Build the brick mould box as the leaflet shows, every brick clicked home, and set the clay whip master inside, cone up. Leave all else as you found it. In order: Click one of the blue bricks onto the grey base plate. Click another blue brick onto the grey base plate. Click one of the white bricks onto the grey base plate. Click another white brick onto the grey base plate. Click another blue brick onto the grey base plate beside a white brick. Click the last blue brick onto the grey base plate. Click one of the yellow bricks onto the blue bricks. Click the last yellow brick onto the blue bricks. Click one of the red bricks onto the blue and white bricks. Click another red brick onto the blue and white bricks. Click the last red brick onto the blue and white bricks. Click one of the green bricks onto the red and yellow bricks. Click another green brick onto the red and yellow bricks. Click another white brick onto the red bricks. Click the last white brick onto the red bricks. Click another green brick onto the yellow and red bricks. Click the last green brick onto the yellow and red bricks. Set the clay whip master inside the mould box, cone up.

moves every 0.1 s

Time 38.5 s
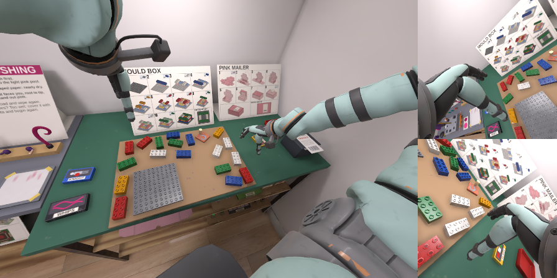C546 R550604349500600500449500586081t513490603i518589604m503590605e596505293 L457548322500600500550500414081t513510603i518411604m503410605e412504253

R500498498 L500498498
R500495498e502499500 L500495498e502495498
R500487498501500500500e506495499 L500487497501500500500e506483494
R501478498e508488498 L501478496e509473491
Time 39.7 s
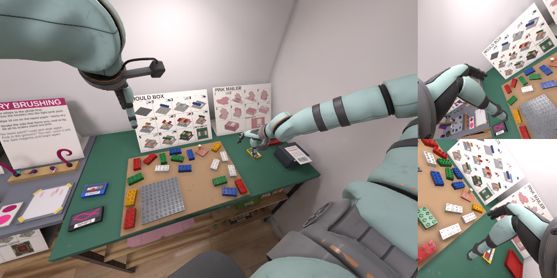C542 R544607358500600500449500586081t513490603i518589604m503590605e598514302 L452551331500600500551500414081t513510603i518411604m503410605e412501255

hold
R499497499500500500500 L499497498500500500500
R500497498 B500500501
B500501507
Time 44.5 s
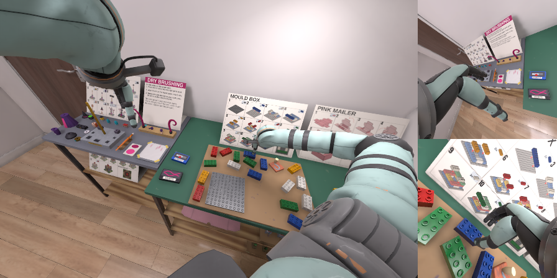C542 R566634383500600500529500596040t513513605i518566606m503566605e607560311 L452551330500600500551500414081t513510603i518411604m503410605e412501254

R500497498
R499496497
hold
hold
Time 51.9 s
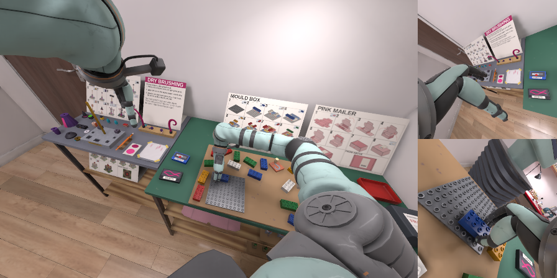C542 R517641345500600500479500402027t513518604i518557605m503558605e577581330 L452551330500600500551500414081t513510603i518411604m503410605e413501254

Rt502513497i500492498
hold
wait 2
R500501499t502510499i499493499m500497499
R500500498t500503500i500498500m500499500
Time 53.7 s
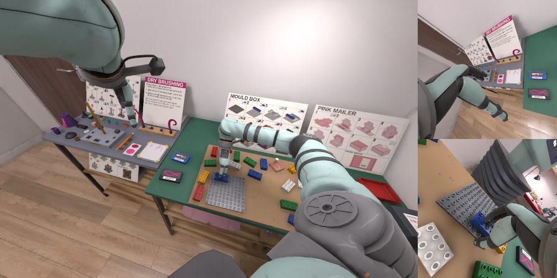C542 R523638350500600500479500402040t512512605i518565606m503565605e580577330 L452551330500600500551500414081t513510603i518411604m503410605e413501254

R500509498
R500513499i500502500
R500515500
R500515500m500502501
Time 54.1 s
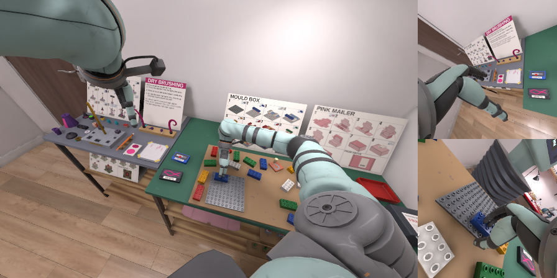C542 R522639352499600499479498402038t512512605i518562605m504563603e578579332 L452551331500600500551500414081t513510603i518411604m503410605e413501256

Ri500505501m500505503
Ri499506501m500506503
Ri499507501
R500499500500500500500t500501500m499506504 L500499501
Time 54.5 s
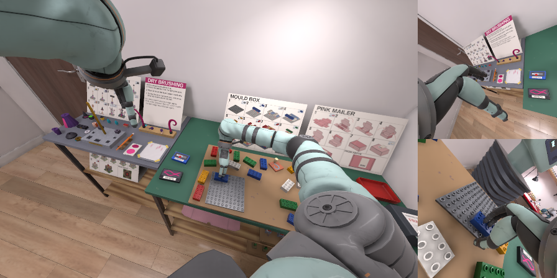C542 R523639351499600497479497402038t512512605i518563605m504563604e578579331 L452551331500600500551500414081t513510603i518411604m503410605e413501256

hold
Rm500506503
hold
hold
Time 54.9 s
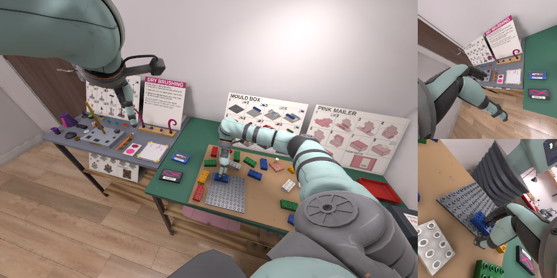C542 R523639351499600497479497402041t513513605i517567605m503566606e578578330 L452551330500600500551500414081t513510603i518411604m503410605e413501254

Rm500504501
R500500499
R500499499i500502501
Ri501502500m500504500
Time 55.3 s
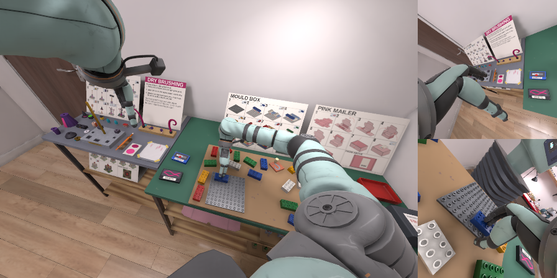C542 R523639351499600497479497402042t512513605i517568606m503567607e578578330 L452551330500600500551500414081t513510603i518411604m503410605e413501254

R500500498502500499500
R500498497503500498500i501501500
R500494497t500499500
R503490498i500501500m500503500
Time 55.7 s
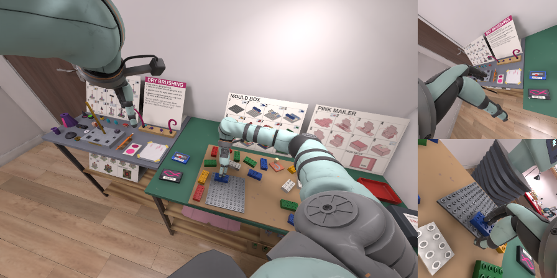C542 R523637351501600500479500402044t512513605i518569606m503569606e579577330 L452551330500600500551500414081t513510603i518411604m503410605e413501254

R514489499501502500500i500499500m500500499
R526491499501505500500t500499500m500498499
R538495499500508500500
R546497499500509500500m500498500
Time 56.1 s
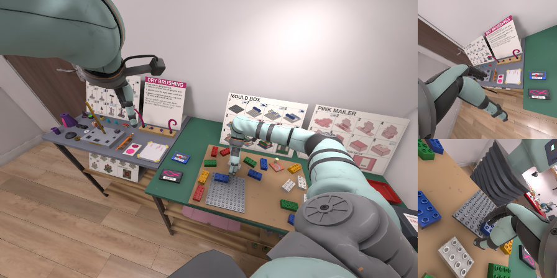C542 R536635351500600501470501405043t512512605i518568606m503568605e588572326 L452551330500600500551500414081t513510603i518411604m503410605e413501254

R551498499500510500500
R551498499500510500500 L499499498
R545498499500509500500
R536498499500507499500
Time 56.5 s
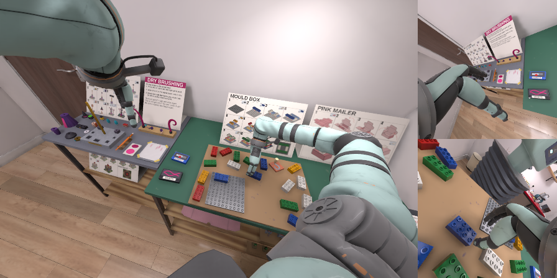C542 R557634351500600501457501410043t512512605i518568606m503567605e600564318 L452551330500600500551500414081t513510603i518411604m503410605e412501254

R525498499500505499500
R515498499500503500500
hold
R501499499
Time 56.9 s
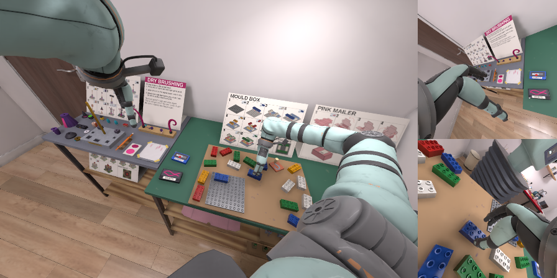C542 R563634351500600501454501411043t512512605i518568606m503567605e603561315 L452551330500600500551500414081t513510603i518411604m503410605e412501254

hold
hold
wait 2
Re501512497
Re502522494
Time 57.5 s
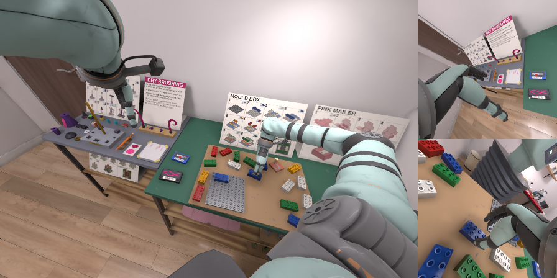C542 R563634351500600501454501411043t512512605i518568606m503567605e604563315 L452551330500600500551500414081t513510603i518411604m503410605e413501254

Re501526494
Re500527493
Re498528493
Re497522495
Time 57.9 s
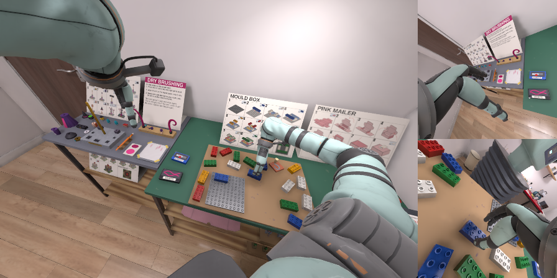C542 R563635351500600501454501411043t512512605i518568606m503567605e604575311 L452551330500600500551500414081t513510603i518411604m503410605e412501254

hold
hold
hold
R499505498
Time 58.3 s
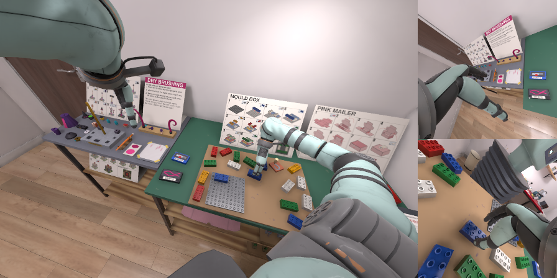C542 R563635351500600501454501411043t512512605i518568606m503567605e604577310 L452551330500600500551500414081t513510603i518411604m503410605e412501254

R499513498499501500500
R499515498
R500513498
R500509498
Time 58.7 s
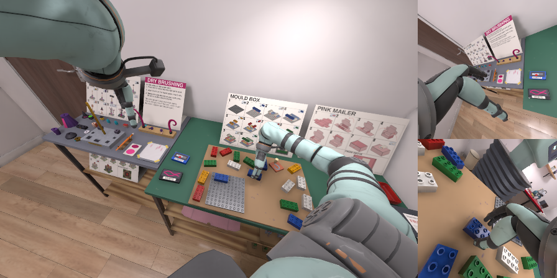C542 R563641351500600499453499412043t512512605i518568606m503567605e602581310 L452551330500600500551500414081t513510603i518411604m503410605e412501254

R500506499t500503500i500497500m500497500
R499503499t500505500i500494500m500495500
Rm500495500
Rt500505500i500494500m500495500
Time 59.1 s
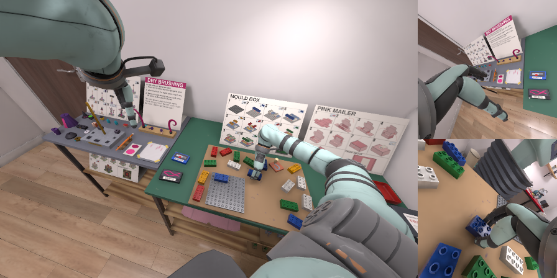C542 R562644351500600499453500412035t513515605i518563606m503563605e602583310 L452551330500600500551500414081t513510603i518411604m503410605e412501254

Rt500504500i500493500m500495500
Rt500505500i500493500m500495500
Rt500500499i500498500m500495500
Rt500504499i500496499m500499499
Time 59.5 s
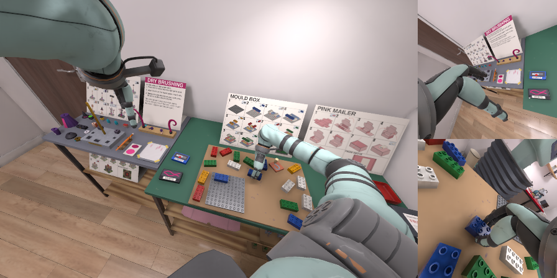C542 R562644351500600500453500412029t512517605i518558606m503559606e602583310 L452551330500600500551500414081t513510603i518411604m503410605e412501255

Rt501509498i499494498m500499499
R500495499t501514498i499492498m500498499
R500489498
R500484498m500497499
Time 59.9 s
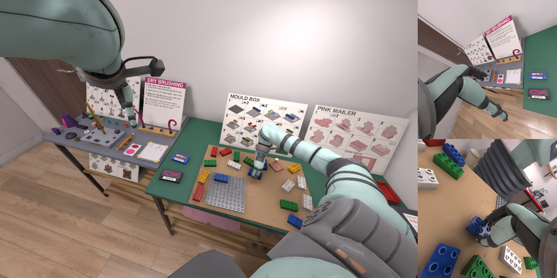C542 R562642351500600500453500412027t512518605i518558606m503559605e602582310 L452551330500600500551500414081t513510603i518411604m503410605e412501254

R498482498
R489483494500497500500i500491498m500496499
R478485490500493500500
R467489485500490500500e491505508
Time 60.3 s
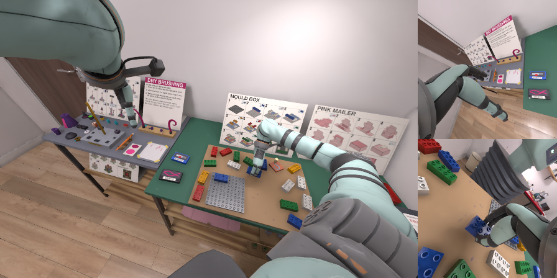C542 R558635349501600500458500409027t512518605i518558606m503559605e602578312 L452551330500600500551500414081t513510603i518411604m503410605e412501255

R460493482500489500500
R460495482500489500500
R465495484500490501500
R475498488500492501500
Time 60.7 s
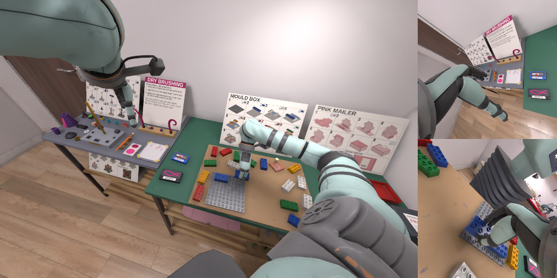C542 R541633342501600500473501404027t512518605i518558606m503559605e597581316 L452551330500600500551500414081t513510603i518411604m503410605e413501254

R484500492499495501500
R492502495
R498503498500500500500
R500502499
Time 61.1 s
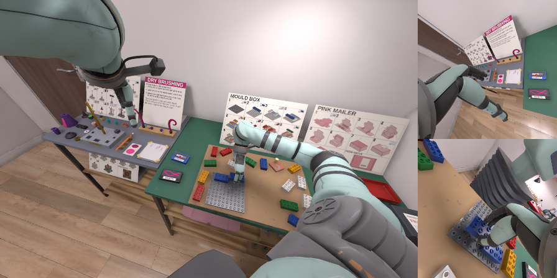C542 R537634340500600500478500403027t512518605i518558606m503559605e594583318 L452551330500600500551500414081t513510603i518411604m503410605e413501254

R500501498
hold
hold
hold
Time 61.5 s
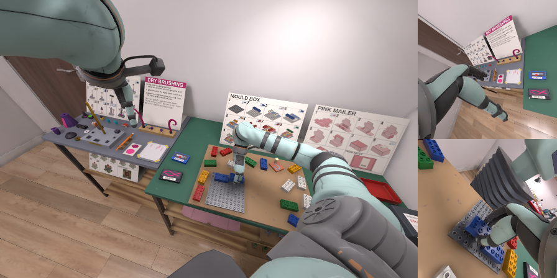C542 R537635340500600500477500403027t512518605i518558606m503559605e594584318 L452551330500600500551500414081t513510603i518411604m503410605e413501254

R500504500
R500510500500501500500
R499510499
R498507499
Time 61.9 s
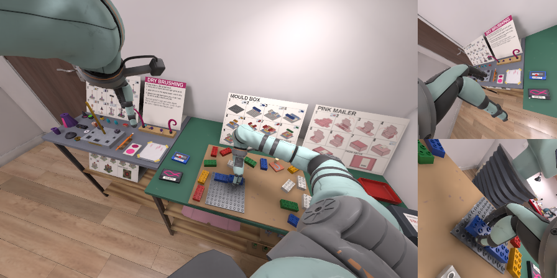C542 R537639340500600499477499403027t512518605i518558606m503559605e593586317 L452551330500600500551500414081t513510603i518411604m503410605e413501254

R499504499501500500500
R499503499
R500502499
R500501499
